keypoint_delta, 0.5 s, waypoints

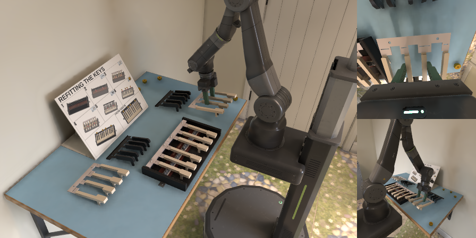R 160 919 1290, 17 98 -10, 50 0 87, 53. Base. Camera 1004, 1 63 78, 100 -1 0

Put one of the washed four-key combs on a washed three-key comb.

R500474501505500507497501489 B500500500
